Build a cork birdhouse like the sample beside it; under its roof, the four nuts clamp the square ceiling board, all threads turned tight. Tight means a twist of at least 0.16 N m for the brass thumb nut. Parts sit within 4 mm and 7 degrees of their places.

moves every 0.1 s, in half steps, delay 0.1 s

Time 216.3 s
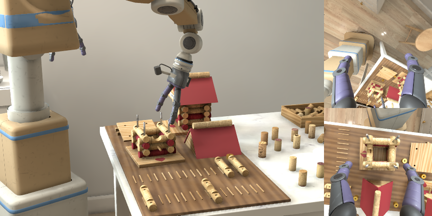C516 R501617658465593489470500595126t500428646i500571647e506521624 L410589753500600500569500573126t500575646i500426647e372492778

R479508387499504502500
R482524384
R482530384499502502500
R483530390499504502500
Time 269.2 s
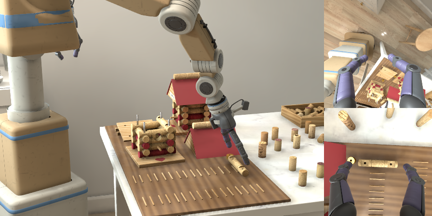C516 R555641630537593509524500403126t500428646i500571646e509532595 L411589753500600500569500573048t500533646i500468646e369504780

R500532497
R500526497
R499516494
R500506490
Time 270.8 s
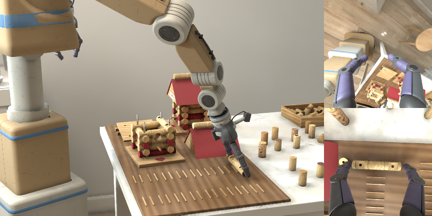C516 R555648628536593511523502403122t500432647i500571646e507537597 L411589753500600500569500573048t500533646i500468646e369504780

R500496490t500503500
R500496490t500495498
R499498492t500493498
R497500498
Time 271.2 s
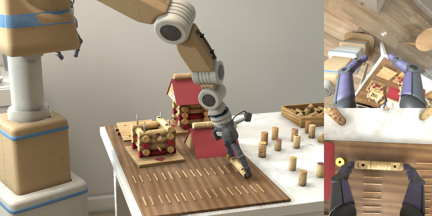C516 R556648627536593509523500403123t500431647i500571646e507537596 L411589753500600500569500573048t500533646i500468646e369504780

R496502502
R496504502
R497506500
R497504500
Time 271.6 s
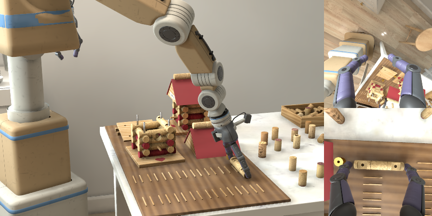C516 R556650627536593509523500403126t500428646i500571646e506539598 L411589753500600500569500573048t500533646i500468646e369504780

hold
R497496500
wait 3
Rt500506500i500494500
hold
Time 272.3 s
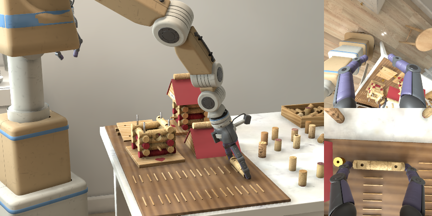C516 R555650627536593509523500403126t500428646i500571646e506539598 L411589753500600500569500573048t500533646i500468646e369504780

Ri500494500
Rt500499500i500498501
Rt500512503i500478504
Rt500527504i500457502
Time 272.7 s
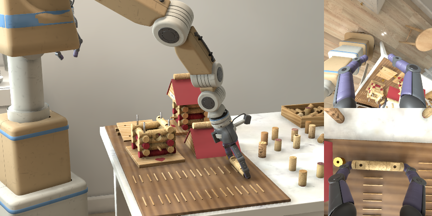C516 R556650627536593509523500403116t500432646i500565647e506539598 L411589753500600500569500573048t500533646i500468646e369504780

Rt500539502i500443496
hold
R498486499t500539501i500443495
R498466499
R498438499
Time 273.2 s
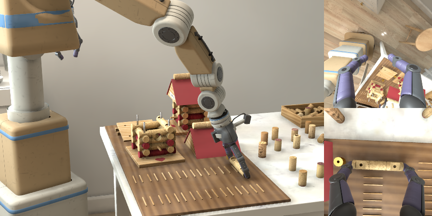C516 R555648627536593509523500403113t500435647i500564647e507536596 L411589753500600500569500573048t500533646i500468646e369504780

R498412499
R493396500
R484392505
R463408512499498502500
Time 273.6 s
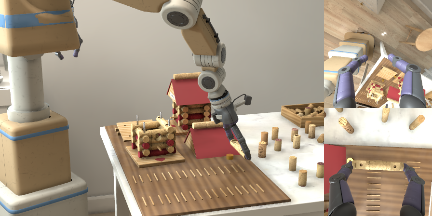C516 R555630627537593509523500403113t500435647i500565647e512521586 L411589753500600500569500573048t500533646i500468646e369504780

R433430523
R410456533500498500500
R401478536500498500500
R400488537499496502500
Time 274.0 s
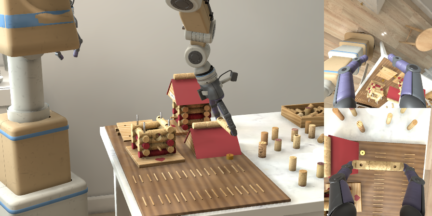C516 R540617633537592510524500403113t500435647i500565647e513516584 L411589753500600500569500573048t500533646i500468646e369504780

R397490538
R400490537500498500500e502510564
R398490536500498500500
R398490536
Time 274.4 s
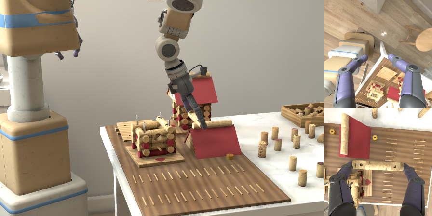C516 R519615641537592510527500404113t500435647i500565647e513518596 L411589753500600500569500573048t500533646i500468646e369504780

R394488538499498502500
R397490538500498500500e474500628
R398490539500498500500e460480647
R401490536e439472652
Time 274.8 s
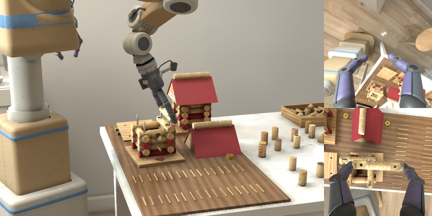C516 R497614650536593512529501404113t500435647i500565647e508519622 L411589753500600500569500573048t500533646i500468646e369504780

R405490534498498499500e421472643
R424496525e425474611
R449506515e451490563
R474512505e475504526
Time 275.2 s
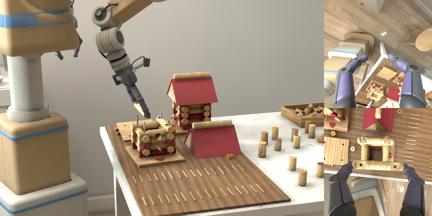C516 R479613656536592512530500405113t500435647i500565647e493515646 L410589753500600500569500573048t500533646i500468646e369504780

R490506500
R497500498
hold
hold
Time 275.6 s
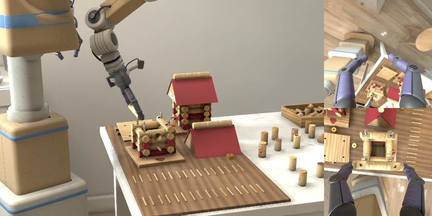C516 R477614657536593511530500405113t500435647i500565647e491515647 L411589753500600500569500573048t500533646i500468646e369504780

hold
hold
hold
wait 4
R510506500500498500500
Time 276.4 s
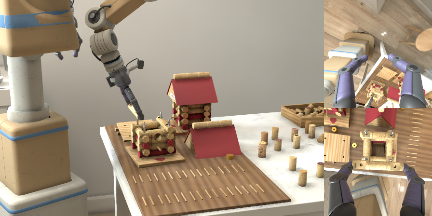C516 R477614657536593511530500405113t500435647i500565647e491515647 L411589753500600500569500573048t500533646i500468646e369504780

R519512502
R518516499500498500500
R511516498
R504512498
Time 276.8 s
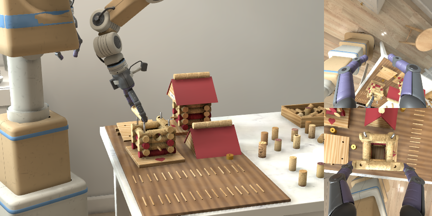C516 R480618658536593511531499405113t500435647i500565647e494517644 L411589753500600500569500573048t500533646i500468646e369504780

R501510498
R500508497
R498508496502500501500
hold
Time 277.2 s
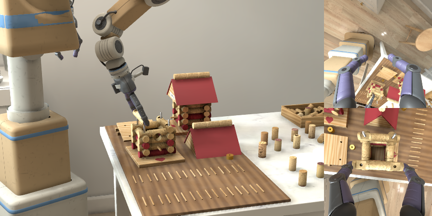C516 R481620658536593512531500405113t500435647i500565647e494519643 L411589753500600500569500573048t500533646i500468646e369504780

R500500497
hold
hold
R498510499
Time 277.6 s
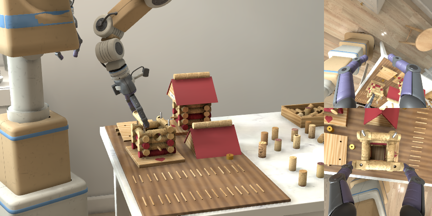C516 R481621658535593512532500405113t500435647i500565647e494519643 L411589753500600500569500573048t500533646i500468646e369504780

R498524499e501526488
R498526499e503532482
R500520497e506526482
R498516496e504522485
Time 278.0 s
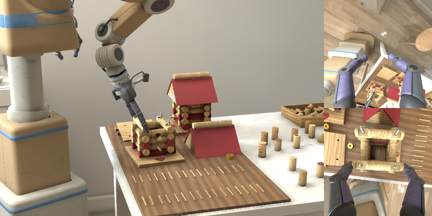C516 R481626658536593512531500405113t500435647i500565647e495525640 L411589753500600500569500573048t500533646i500468646e369504780

R498512496e504520485
Re503512490
hold
hold
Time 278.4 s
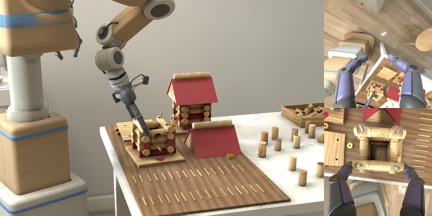C516 R481627658536592513532501405113t500435647i500565647e495527639 L411589753500600500569500573048t500533646i500468646e369504780

R500500497
R501494496
hold
hold
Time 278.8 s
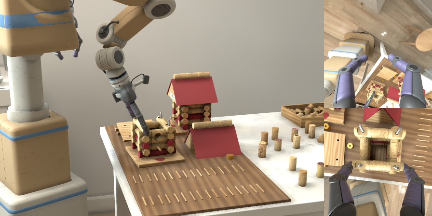C516 R481626658535593513532501405113t500435647i500565647e496527638 L411589753500600500569500573048t500533646i500468646e369504780

hold
R499498494
R496498495
R495500496
R496500499
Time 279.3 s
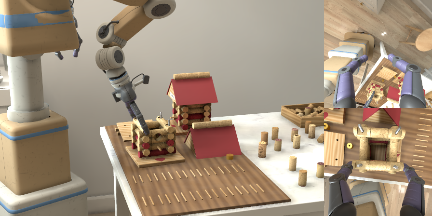C516 R481627658536593512531501405113t500435647i500565647e495527639 L411589753500600500569500573048t500533646i500468646e369504780

R500498500
hold
R502498497
R501498496
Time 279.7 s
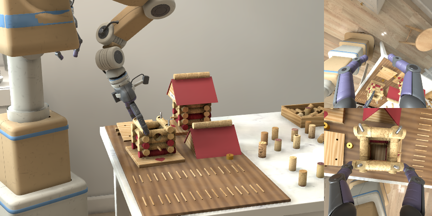C516 R481627658535593512532500405113t500435647i500565647e495527639 L411589753500600500569500573048t500533646i500468646e369504780

R499498494
R496498495
R495498496
R497498500
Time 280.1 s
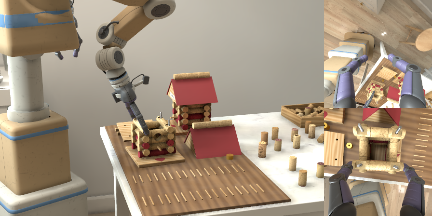C516 R481627658536593512531500405113t500435647i500565647e495527639 L411589753500600500569500573048t500533646i500468646e369504780

hold
R501500498
R501500496
R501502496
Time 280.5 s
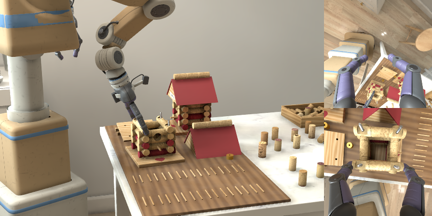C516 R481627658536593512532500405113t500435647i500565647e495527639 L411589753500600500569500573048t500533646i500468646e369504780

R500502497
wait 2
R500500497t500528502i500456500
R500500497500500500500t500515502i500473503
Rt500489495i500506499
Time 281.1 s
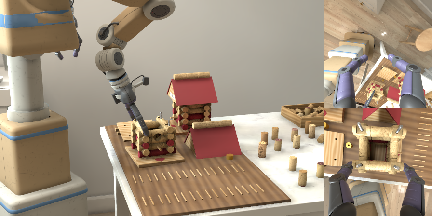C516 R481628658536593512532500405114t500434647i500565647e495528639 L411589753500600500569500573048t500533646i500468646e369504780

Rt500471486i500529488
Rt500469484i500537482
Rt500475484
Ri500516489
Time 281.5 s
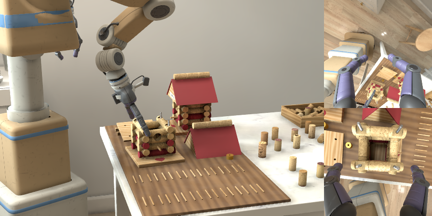C516 R481628658536593512532500405126t500404631i500597633e495528639 L411589753500600500569500573048t500533646i500468646e369504780

Rt500495495
hold
R498486499t500512510i500487507 L503500492t500495500i500505500
R498464499500498500500i500487508 L506504485500500497500
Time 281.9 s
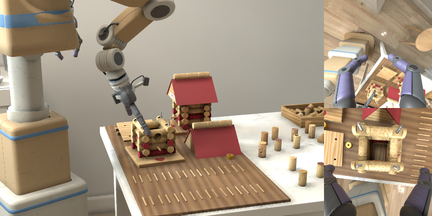C516 R481627658536593512532500405126t500401628i500600631e495527639 L411589753500600500569500573047t500532646i500469646e370504779

R499452504502488501500t500512510 L515512474495500494500t500495500e513502500
R498454513503474500500t500510508i500490507 L524520461492500491500t500495500i500505500e521494498
R498462523503466500500t500504503i500494504 L531526451490500490500t500495500i500505500e529500494
R498472533504464501500t500505503i500494504 L532528447491500488500t500495500
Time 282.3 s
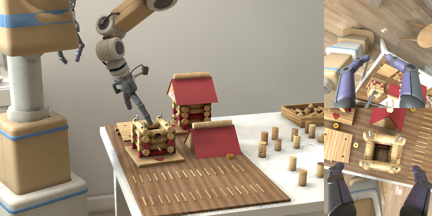C516 R480618661533593519546501411126t500415640i500586640e498520639 L416594746505600495569500573034t500525646i500475646e374504779

R497480540504462501500i500495502e525492466 L535530446490500487500t500495500i500505500
R497488545506462499500t500510505i500484507e525502464 L533530445488502489500t500495500i500505500
R497494545506462499500t500502501i500493503 L533532445488500489500t500495500e520544490
R497494545506460499500t500511504i500481507 L533532445490500487500t500495500i500505500e516550489
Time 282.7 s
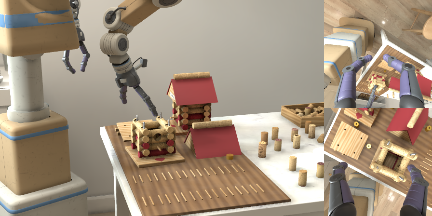C516 R480616671526592530569504427126t500422643i500575645e502518633 L423601734512598487569501572022t500519646i500480646e379511777

R496492545506460499500t500496499i500506498 L535530446490500487500t500495500i500505500e516544489
R495492546506462499500t500496498i500508497 L533530445490500487500t500495500e517540488
R497494545506462499500e514504475 L533530445490500487500t500495500i500505500
R497492545506462499500e512508474 L532530447490500487500i500505500
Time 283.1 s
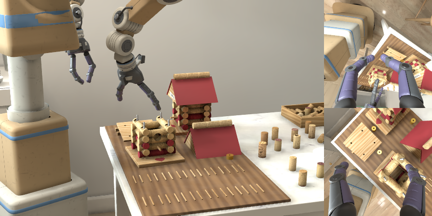C516 R479615682518590539586505450126t500419642i500579643e504517630 L431608723521596480569500572011t500513646i500485646e383520774

R497492545506462499500 L535530446490500487500i500505500
R495494546506462499500 L534530448490500487500t500498499i500503499
R495494546507462498500 L531530448490500487500t500494498i500508497
R495492546505462496500 L532530447490500487500t500499500i500501500
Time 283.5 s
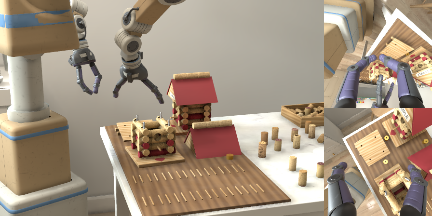C516 R478614692507589546597505475126t500418641i500581642e505516629 L439615712529592472569500572002t500509645i500490646e386529770

R498496546505460496500 L535532446488500489500t500501501
R498502546505460496500 L534532448488502489500t500503501
R498510543507462498500 L532530447490502487500
R497518538507464498500 L532530447490500487500
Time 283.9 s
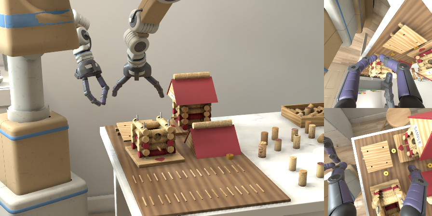C516 R478615703495587549600503504126t500418641i500581642e503516633 L447622700535587465570500571003t500510646i500490646e388539764

R498532529505466496500 L531530448490500487500
R497550520505470496500e475534524 L531530448490500487500
R494568511504478498500e466542529 L530526453490500487500
R492586504t500495498e456560529 L530522457491500488500
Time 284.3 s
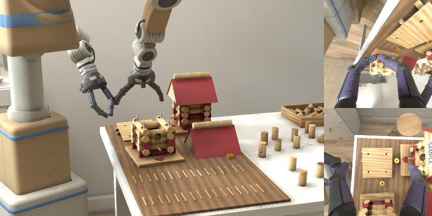C516 R478626708487586550596500526126t500423644i500581642e498523638 L453630690542580458570500572003t500510646i500490646e390548756

R490580500t500493498e457566520 L525514466493500492500
R491564498501502498500t500493497e464556508 L518512476496502495500
R497536498e476536505 L509506484t500501500
R498514496t500501500
